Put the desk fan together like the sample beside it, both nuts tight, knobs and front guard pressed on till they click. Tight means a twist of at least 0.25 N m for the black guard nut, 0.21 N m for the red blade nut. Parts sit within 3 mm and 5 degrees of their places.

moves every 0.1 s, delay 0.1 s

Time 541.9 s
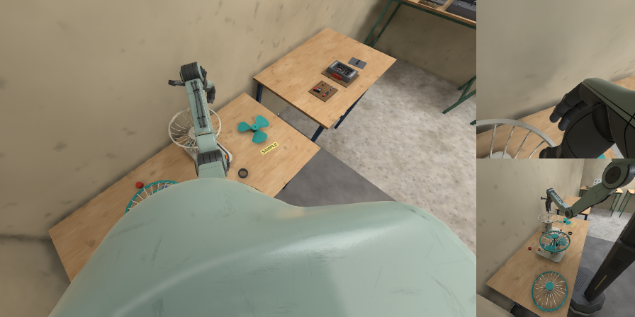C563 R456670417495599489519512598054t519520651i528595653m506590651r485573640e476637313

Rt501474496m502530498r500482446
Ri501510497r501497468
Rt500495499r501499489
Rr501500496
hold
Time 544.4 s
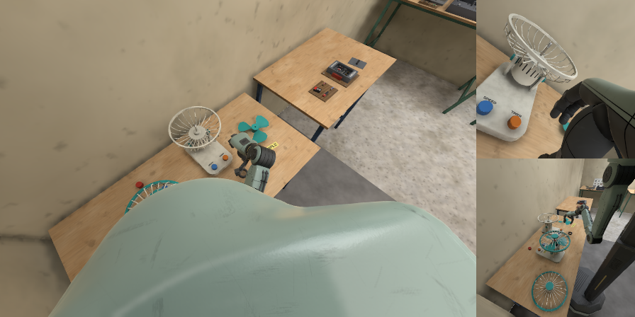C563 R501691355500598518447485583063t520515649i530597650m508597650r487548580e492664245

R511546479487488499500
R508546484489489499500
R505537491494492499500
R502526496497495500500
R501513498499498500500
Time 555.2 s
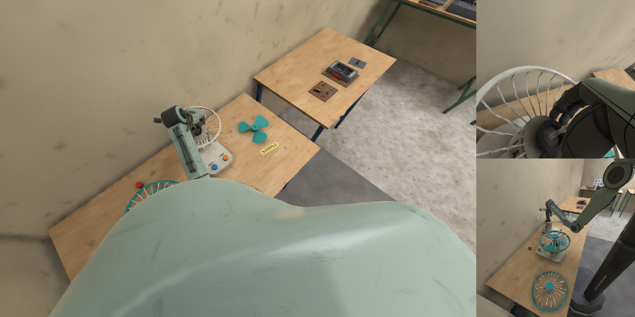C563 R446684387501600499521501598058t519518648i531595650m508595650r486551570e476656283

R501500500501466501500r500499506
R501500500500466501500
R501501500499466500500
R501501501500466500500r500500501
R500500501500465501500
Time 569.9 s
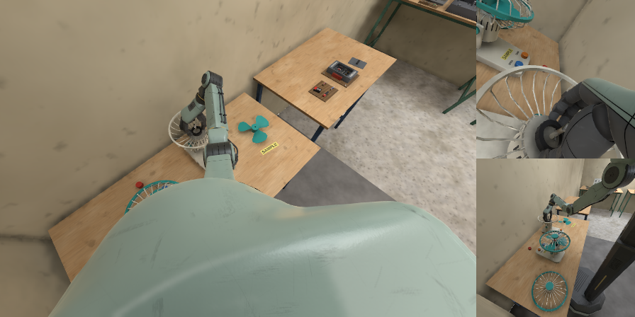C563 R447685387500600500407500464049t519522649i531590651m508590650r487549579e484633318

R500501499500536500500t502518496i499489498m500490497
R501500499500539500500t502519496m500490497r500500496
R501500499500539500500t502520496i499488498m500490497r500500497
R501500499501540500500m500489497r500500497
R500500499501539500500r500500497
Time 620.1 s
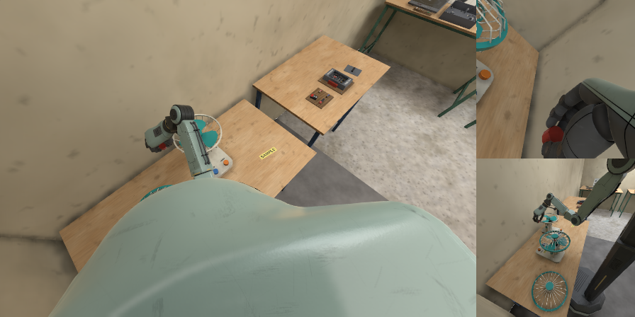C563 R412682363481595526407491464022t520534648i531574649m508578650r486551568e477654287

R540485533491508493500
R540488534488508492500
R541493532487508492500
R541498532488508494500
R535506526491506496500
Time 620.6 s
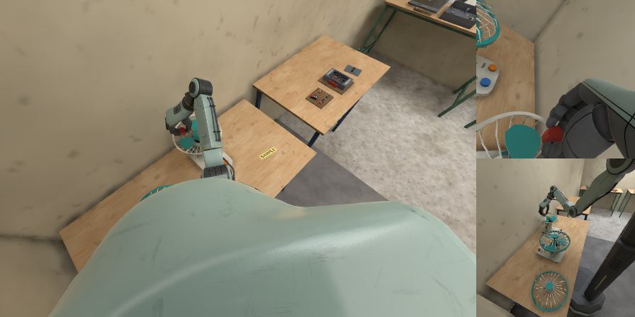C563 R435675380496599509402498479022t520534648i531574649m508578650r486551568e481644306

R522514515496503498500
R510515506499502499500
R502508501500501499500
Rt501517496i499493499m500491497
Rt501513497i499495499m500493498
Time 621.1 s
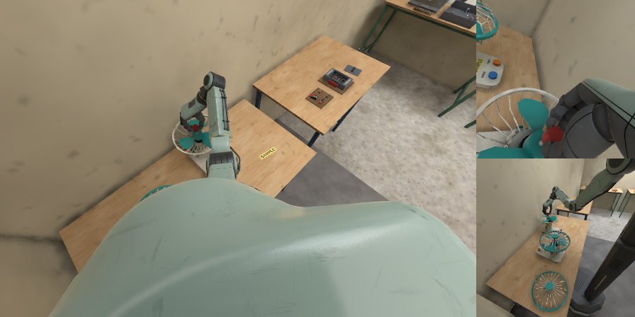C563 R446681387499600500401499486022t520534648i531574649m508578650r486551568e485638313

hold
R500501500
R500503499
R501505498
R501505498
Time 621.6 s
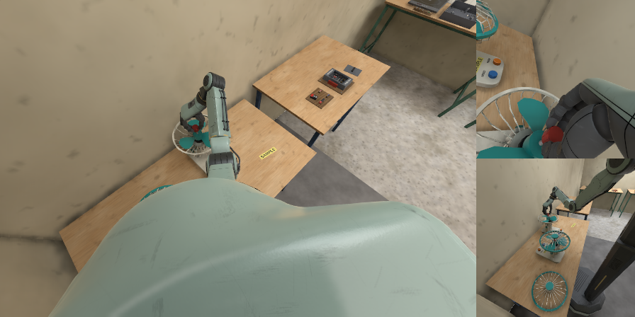C563 R446681387500600500401500486023t520534649i531574650m508578650r486551568e485639313

R501505498
R501505498
R501505499
R500505500
R500505500
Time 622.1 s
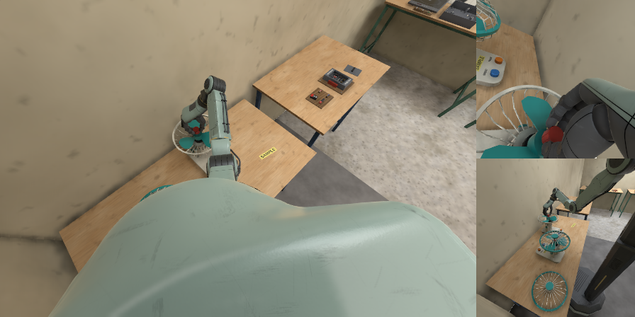C563 R447684386500600500401500486023t520534649i531574650m508578650r486551568e485640311

R500505500
R500504500
hold
Rt501515496i499494498m500491496
Rt501517495i499493498m499490496
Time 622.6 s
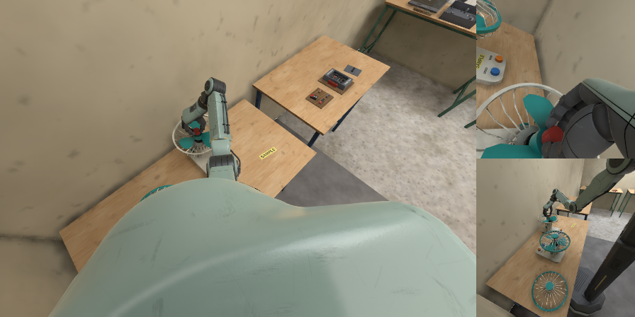C563 R447686387500600500401500486022t520534649i531574650m508578650r486551568e485640311

Rt502519495i498492498m499489496
R500501500
R500500500500501500500
R500500500500505500500
R500500500500511500500t501518495m500490496
R499500500500518500500t501513496i499494498m500492497
R499500500500527500500
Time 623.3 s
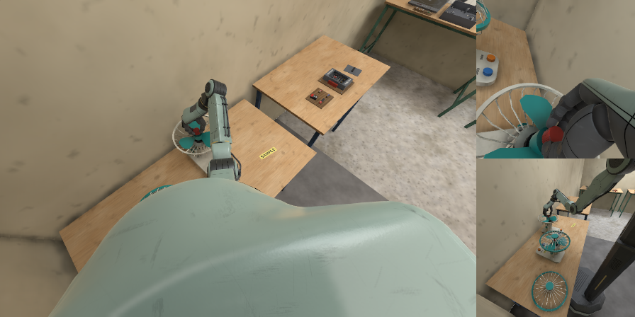C563 R447686386500600500400500498022t520535649i530574650m508578650r486551568e486642309

R499501500500534500500t501514496
R499501500501537500500t501515496
R499500500501537499500t501517496i499493498m500491497
R499500501500536499500t501519495i499492498m500490496
R499501501500536500500t502519495m500489496
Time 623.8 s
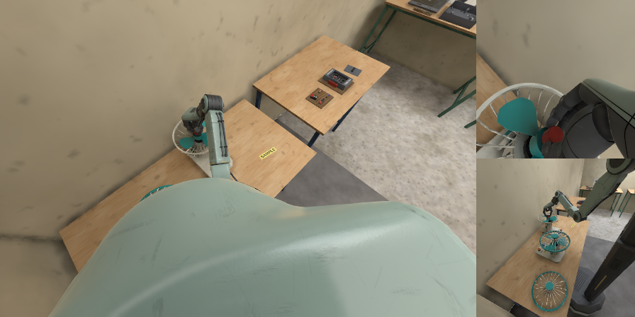C563 R446686387500600500420500559022t520535648i530574650m508578650r486551568e486653293

R499501501501535500500
R499501501501534500500
R499501501500533500500
R499501501500533499500
R500501501500533499500
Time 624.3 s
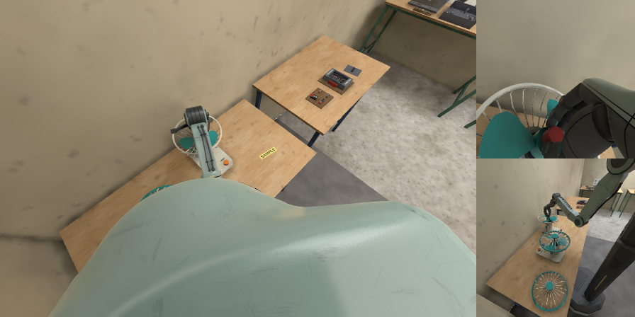C563 R445686387500600500473500596022t520535648i531574650m509578650r486551568e482657282

R500501501500533500500
R500501501500534500500
R500501502500535499500
R500501502500536499500
R501501501500537499500
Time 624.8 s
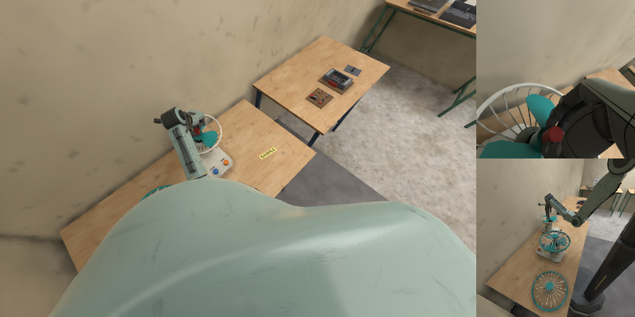C563 R445686388500600500538500593022t520535648i531573650m509578650r486551568e475656283

R501501501499537500500
R501501501499537500500
R501500501499527499500
R501500500500511499500
R500500500500502500500
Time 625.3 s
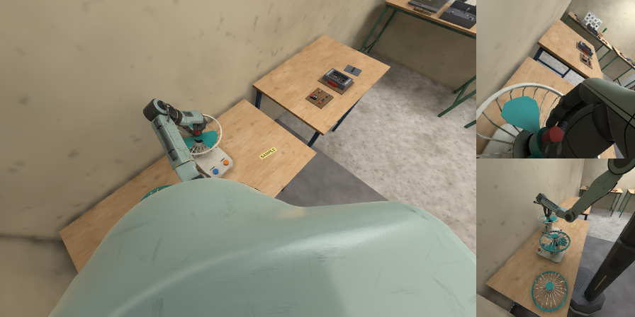C563 R446686388500600500583500555022t520535649i531573650m509578650r486551568e465647294

Rt502516496i499494498m499491496
Rt502517496i499493498m499490496
R500500500t501508498i499497499m500495498
R500499500t500501500i500501500m501500500
R500499500500499500500t500499500m500501500
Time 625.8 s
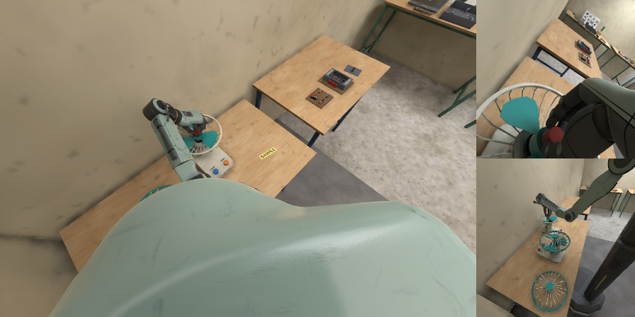C563 R446686388500600500583500555023t520534649i531574650m508578650r486551568e464647295

R500499500500498500500i500501500m500501500
R500499500500496500500
R500499500500493500500t500499500i500501500m500501500
R500499499500483500500t500496500i500506500m500505500r500499501
R500500499500470500500t500495499i500507500m500505499r500498506
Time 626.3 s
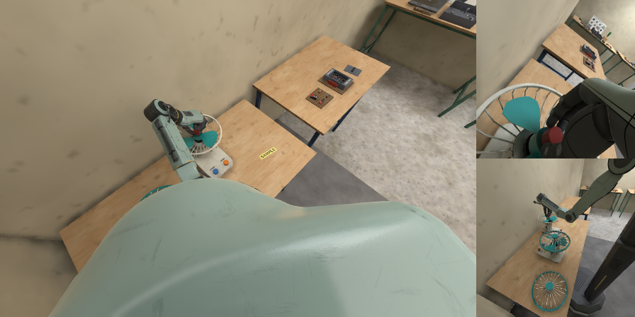C563 R446686388500600500578500563027t520532649i531576650m509581651r486551568e465648293

R501500498500464500500t500497500m500502499r500497508
R501500498500463500500t499500500r500498508
R501500499500463501500t500501500r500500506
R501500499500464501500m500499500r500500504
R501500499501465501500t500501500
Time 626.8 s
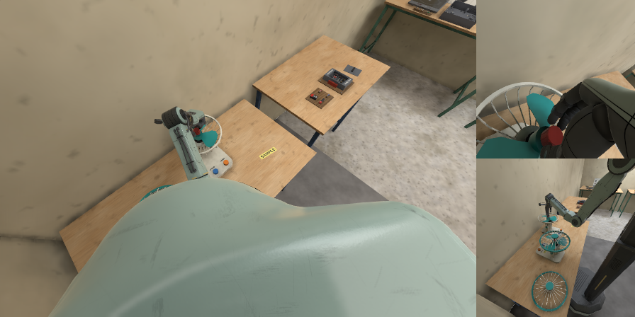C563 R446686388501600499520500598035t519529649i531583650m509584650r486548578e475656283

R501500499501466501500
R502500500500467501500
R502500500500467501500
R501500501500466501500
R500500501499466500500
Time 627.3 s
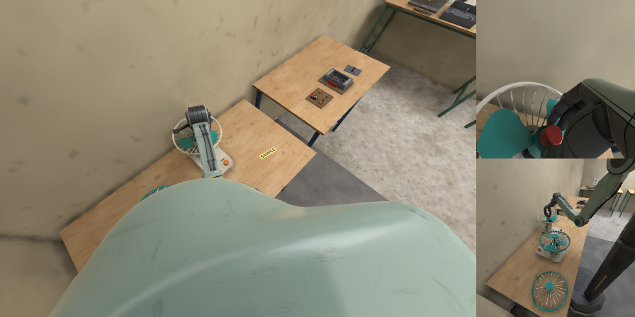C563 R446686387500600501457500590034t520530649i531583650m509583650r487548579e483657282

R500500501499465500500
R500500500499464501500
R500500500500463501500
R501499501500462501500
R501499501499461500500
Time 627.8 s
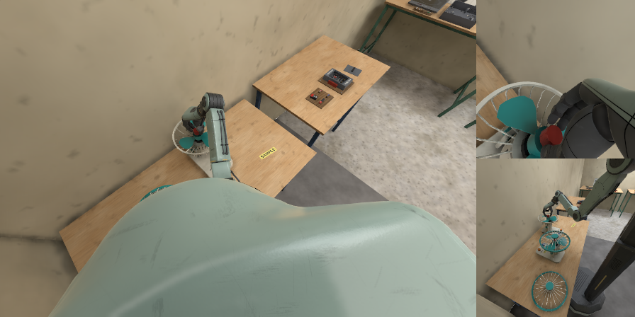C563 R446686387500600501409500542034t520530649i531583650m509583650r487548579e486652294

R500500500499461500500
R500500500499462500500
R500499500499462500500
R500498500499463500500
R500499500499471500500
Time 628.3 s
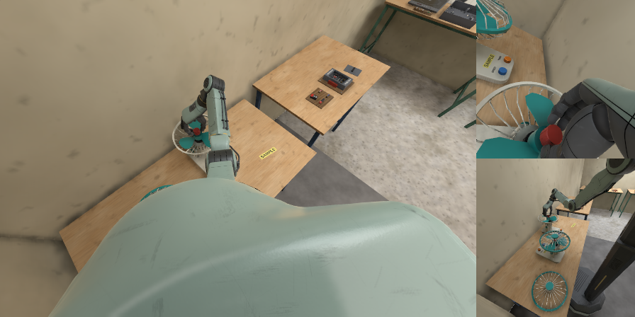C563 R446686387500600500405500469034t520530649i531583650m509583650r487548579e485637315

R499499500500485500500
hold
hold
hold
R501500500t500502500i500497500m500498500
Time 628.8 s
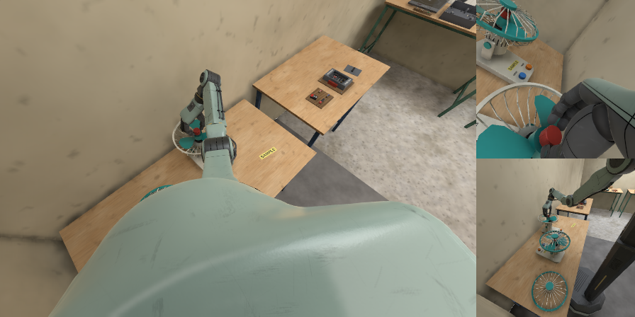C563 R446686388499600500413500451034t520530649i531583650m509583650r487548579e482629322

R501500499500500499500t500506500i500493500m500494500
R500500499499501499500t500509500i500491500m500491500
R499500499499503500500t500510500i500494500m500490500
R500500500500509500500t500503499i500498499m500499499
R501501500500517500500t501511496i499496498m499497497r500501498
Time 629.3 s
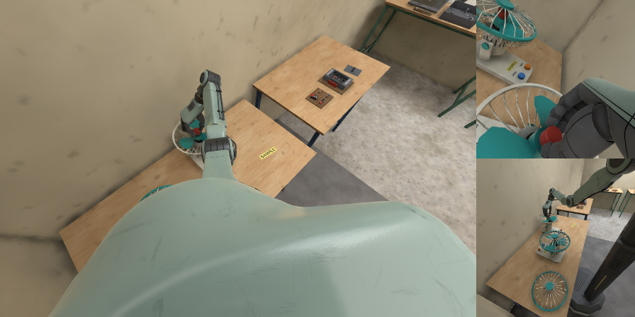C563 R446685387500600499411500454025t519533650i531576651m509577651r487548579e482630322

R501501500500527500500t502518494i498493497m499493496r500500496
R500500500500534500500t503520494i498491497m499491496
R499500500501536500500t503518495m500490497r500500497
R499500500501537500500r500500497
R500499500500538500500t502518495r500500497
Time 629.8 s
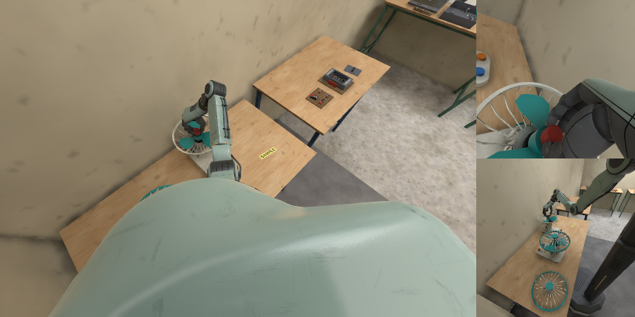C563 R446686387501600499401501510023t519535648i531576650m508578650r487549575e486643308

R500500500500538500500r500501497
R500500500501537500500r500501497
R500500499501537500500
R500500500500536500500r500501497
R501500500500534500500
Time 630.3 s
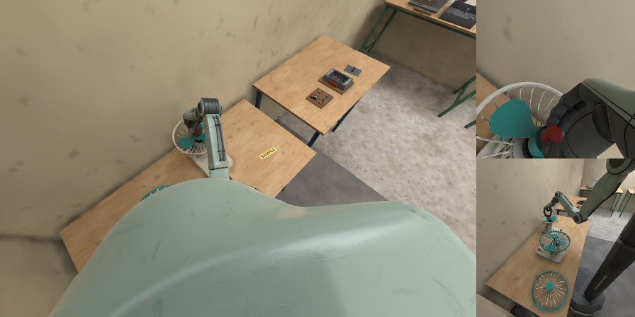C563 R446686387500600499432500573023t519535648i531576650m509578650r487549570e485654289

R501500500500534500500
R501500500500534500500m499491496r500502498
R501500500500534499500
R501500499500534499500
R501500499500534499500
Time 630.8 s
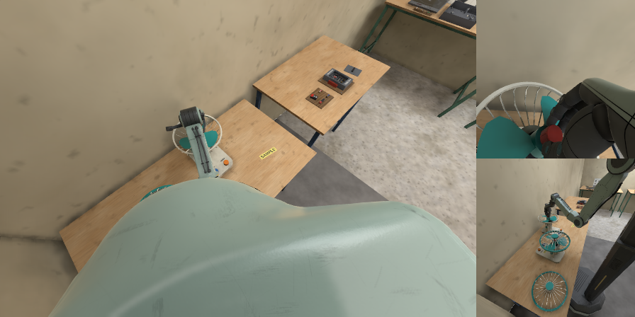C563 R446686387499600499491501600023t520535648i531577650m508578650r486552567e481657281

R501500500500535499500
R501500500500536500500
R501500499500537500500
R501500499500537499500
R501500499500537499500
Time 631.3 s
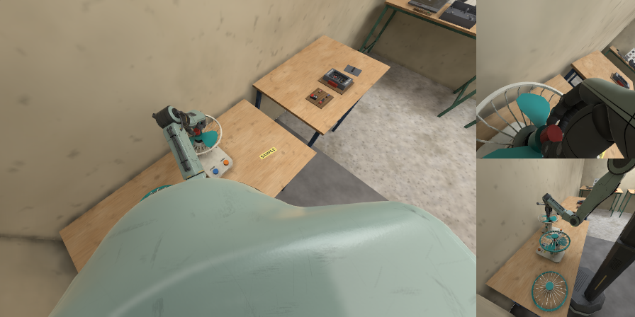C563 R446686387499600500556500583023t521535648i531577650m508578649r486552567e473654285

R501500499499532499500
R501499499499517499500
hold
Rt499518495i498490497
hold
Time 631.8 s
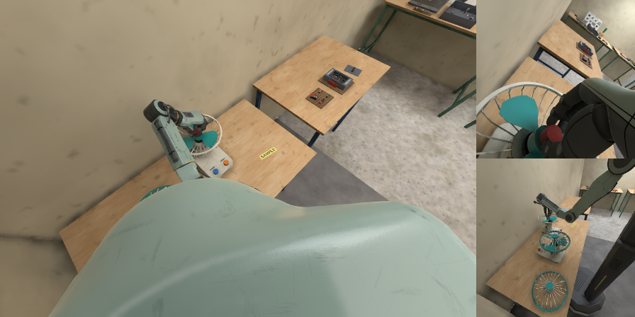C563 R446686387500600500582500557023t521535648i531577650m508577649r486552567e465648293

R501499499500500500500
hold
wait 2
Rt499513497i499493498m500494498
R502500499500498501500t500504499i500498499m500498499
R502500499499497501500t500499500i500501500m500501500
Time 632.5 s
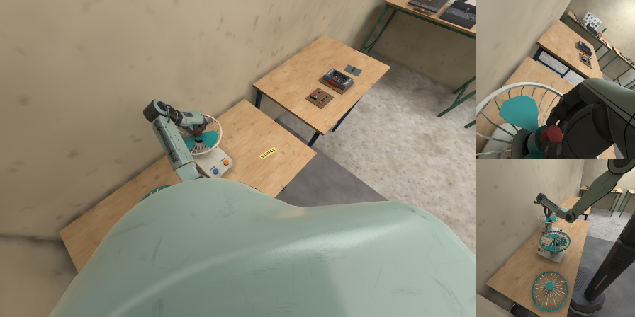C563 R446686387500600501582500557024t520534649i531577650m508578649r486552567e465648293

R501500498499497500500
R501500499500494500500t499500500i500501500m500501500
R500500500500489500500t499500500i500501500m500501500
R500500500500478500500t499497500i500503500m500504500
R500500500500467500500t499497499m500503500
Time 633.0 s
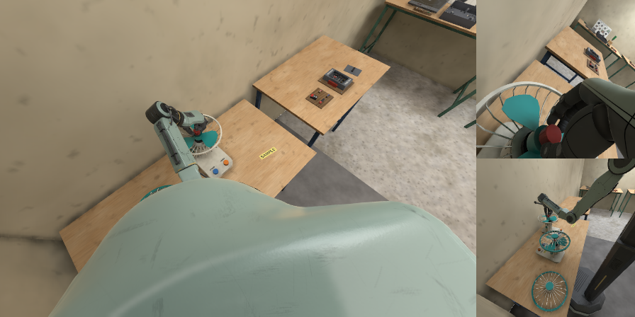C563 R446686387500600500574500568028t521532649i531579650m508579649r486552567e467650291

R501500499500462501500
R500500499500461501500r500498505
R500500500500463501500i500501500m500501500r500496508
R500500501501464501500t500500501r500497509
R500500500501465501500r500499507
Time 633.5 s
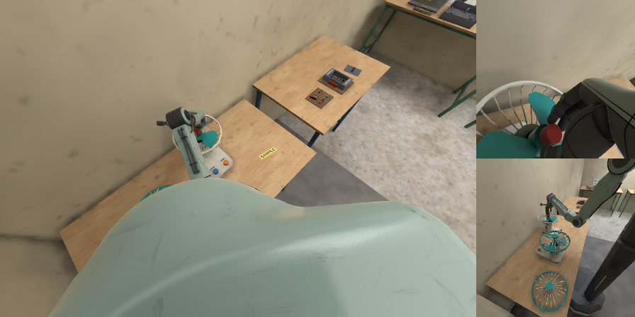C563 R446686387500600499513501599034t520529648i531582650m508582649r487549573e477656282

R500499500500466501500r500500505
R500499500500466501500
R500500501500466501500
R500500501500466501500
R500499501500465501500
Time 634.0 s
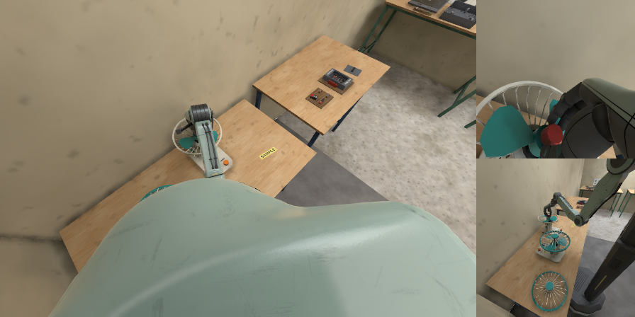C563 R446686387501600499450501586034t520529649i531582650m508583649r487548579e483657284

R501499500500464501500
R501499500500463501500t499500500
R500500500500462501500
R500499501500462500500
R500499501499462500500
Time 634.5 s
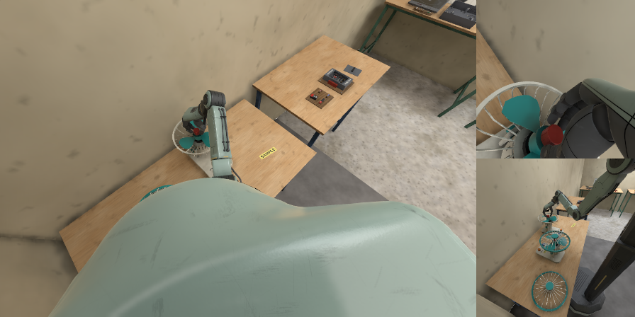C563 R447686387500600500406500533034t519529649i531582650m508583649r487548579e486650297

R499499501499462500500
R500499500499462500500
R500499500499462500500
R500499500500466501500
R499499500500480500500
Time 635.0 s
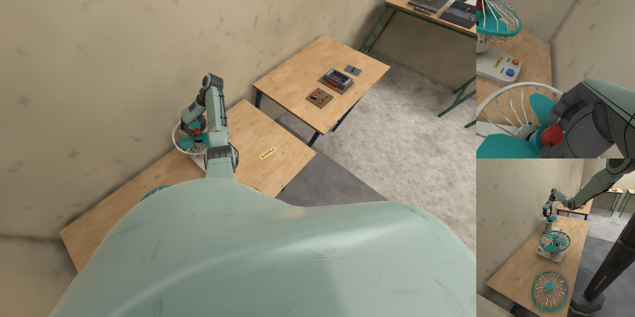C563 R447686387500600500408500462034t519529649i531582650m508583649r487548579e484635317

R500499500500493500500
R500499500500499500500
hold
Rt500503500i500498500m500499500
Rt500506500i500495500m500496500
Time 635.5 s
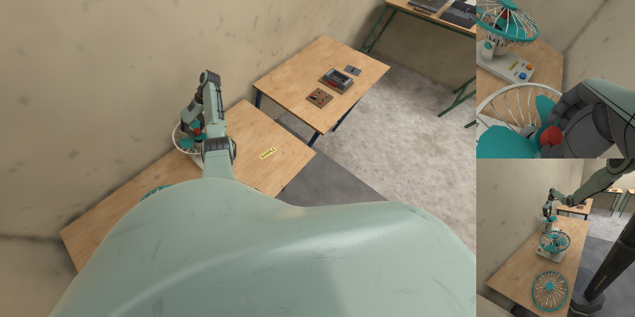C563 R446686387500600500413500451034t519529649i531582650m508583649r487548579e482629322

Rt500509500i500492500m500492500
Rt500501500i499495500m500490500
R500500500i499495500m500501500
Rt501509498i499497499m500498499r500500499
Rt502518495i499494498m500496497r500500497
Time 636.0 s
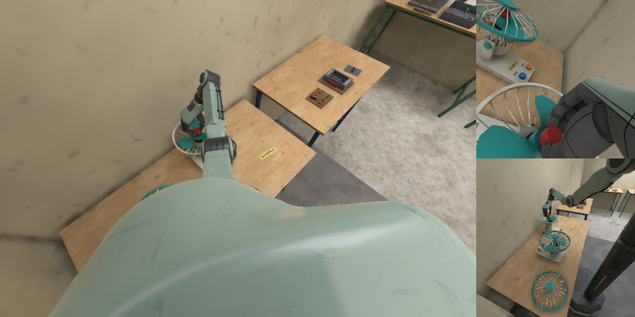C563 R446686387500600500413500451026t519532649i531576650m508578650r487548579e482629322

Rt502520494i499493497m500493497r500500496
Rt501515496i499494498m500494498
R500499500500501500500i499493498r500500497
R499499500500503500500r500500497
R499499500500509500500r500500497
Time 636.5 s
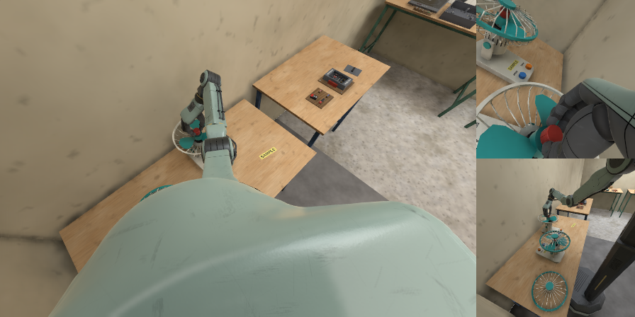C563 R447686387500600500412500452024t520535649i531577650m508578650r487549574e482629322

R500499500500517500500t501515496m500493497r500501497
R500500500500526500500t501517496i499492498m499492497r500501497
R500500500500534500500t501514496i499493498m499493497r500501497
R500500500501537500500r500501497
R500500500501537500500t501516495i498492497m500492497
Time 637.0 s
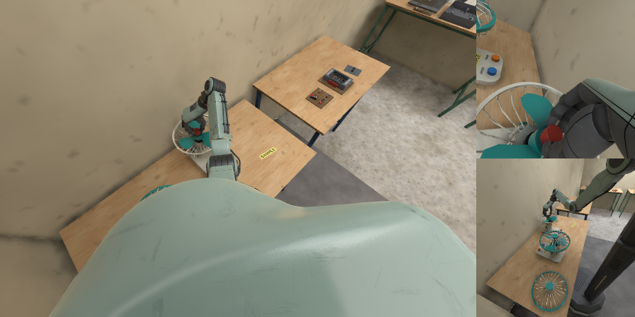C563 R447686387500600499400500497023t519535649i531577650m508578649r486550570e485640312

R500500500500537500500t501518495i498491497r500501498
R500500500500537500500t502519495m500491497r500502499
R500500500500537500500
R500500500500537500500
R500500500501536500500
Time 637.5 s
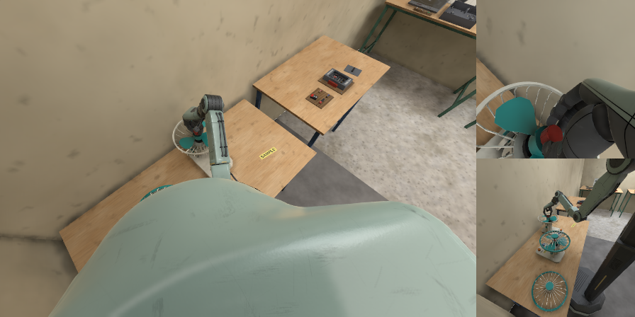C563 R447686387500600499422501563023t519535649i531577650m508578649r486552567e486653293

R500500500501535500500
R500500500500534500500
R501500500500534500500
R501500501500534499500
R501500500500534499500
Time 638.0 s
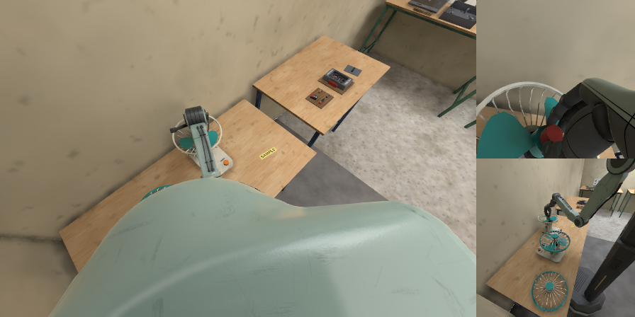C563 R446686387499600500478500598023t520535649i531577650m508578650r486552567e482657282

R501500500500534500500
R501500500500535500500
R501500500500536499500
R501500500500537499500
R501500500500537499500
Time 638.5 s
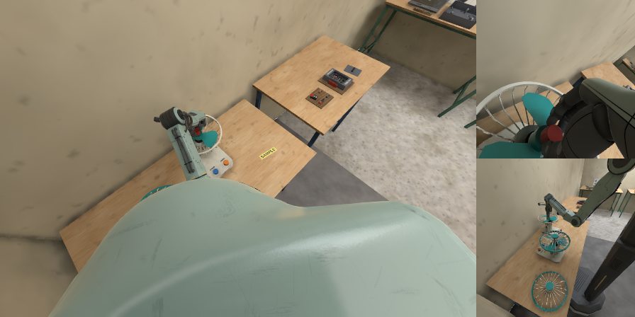C563 R446686387499600500544500590023t520535649i531577650m508578650r486552567e475655283

R501500500500537500500t500519495
R502500500500532500500
R502499500499517499500
hold
hold
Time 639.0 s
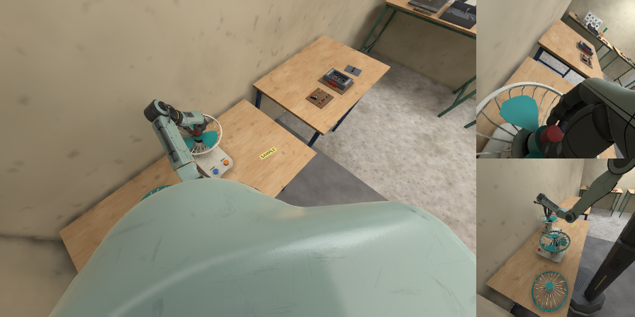C563 R447686387500600500583500556023t520534649i531576650m508577649r486552567e466648293

R501499499500500500500
hold
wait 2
Rt500518495
Rt500509498i499496499m500496499
R502500499500498501500t500499500i500501500m500500501
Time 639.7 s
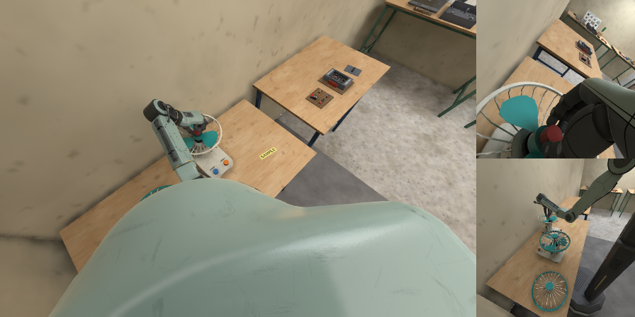C563 R446686387500600500583500556023t520535649i531576650m508577650r486552567e465648293

R502500499500497501500m500501500
R501500499500496500500i500501500
R501500500500494500500t499500500i500501500m500501499
R500500500500490500500t499500500i500501500m500502500
R500501500500478500500t499497500i500504500m500504500
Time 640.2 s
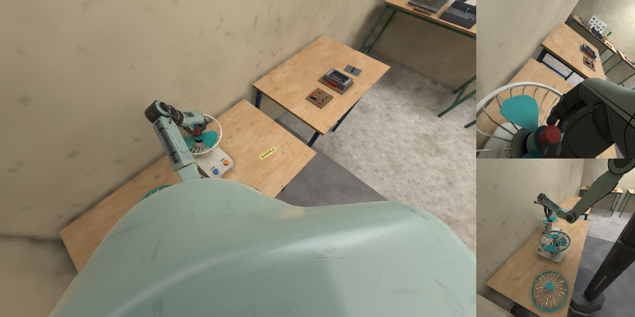C563 R447686387500600500578500562028t520532649i531579650m508579649r486552567e466649292

R500500500500467501500t499496499m500503500
R501500499500462501500i500502500
R501499500501461500500t500499500r500498505
R500500500501462500500t500501500r500499506
R499500500500464501500i500501500r500499506
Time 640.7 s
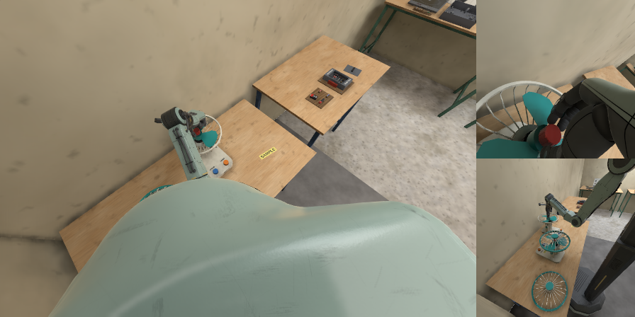C563 R447686387501600500526500597035t519528649i531582650m508582650r487551570e475656283

R500500500500465501500m500501500r500499506
R500499500500466501500r500498505
R500499500500467501500r500498505
R500500501500467501500
R500500501500466501500
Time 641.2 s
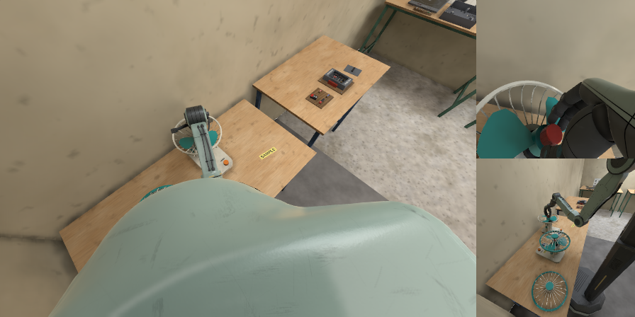C563 R447686387501600499462501593035t519529649i531583650m508583650r487549579e482657282

R500499501500465501500
R500499500500465501500
R500499500500464501500
R500499501500462501500
R500499501499462501500
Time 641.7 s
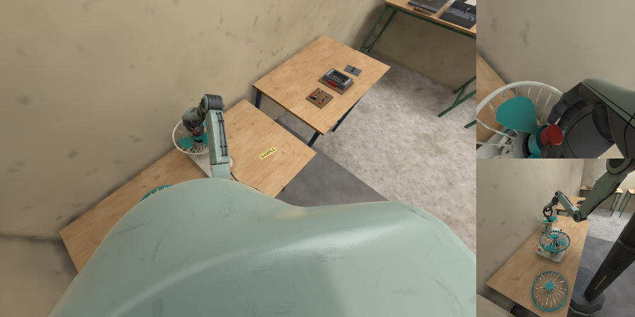C563 R446686387501600500412501548035t519529649i531583650m508583650r487548580e486652293

R501500501499462500500
R500500500500462500500
R500499500500462500500
R500499500499463500500
R499498500499465500500
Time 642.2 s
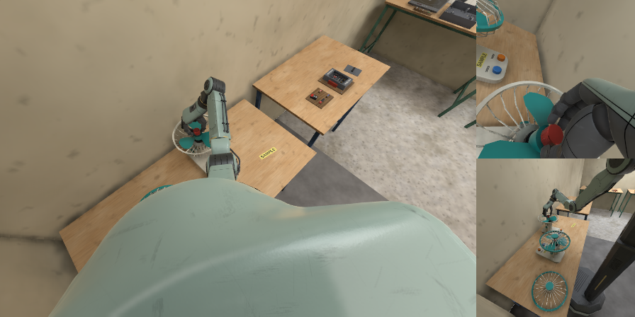C563 R447686387501600500403501477035t519529649i531583650m508583650r487548580e485639312

R499499500500478500500
R500499500500492500500
hold
hold
Rt500502500i500499500m500499500
